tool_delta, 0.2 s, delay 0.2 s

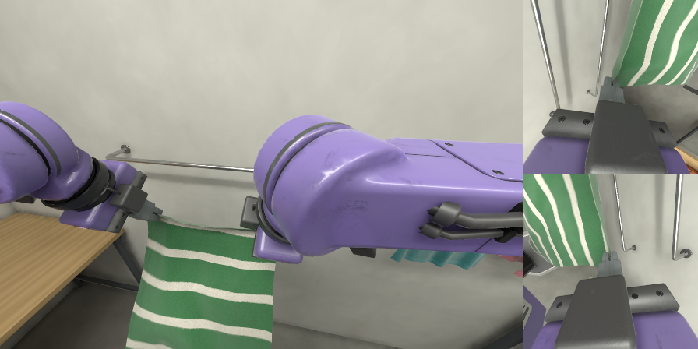R 5 235 214, -17 82 55, 14 -53 84, 2. L -217 238 259, 9 85 52, -14 53 -83, 2. Base. Head 0 30. Camera 1573, 0 50 87, 100 0 0

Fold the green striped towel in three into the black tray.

R500500500500500500498 L500500500500500500498 B500500500 E500500
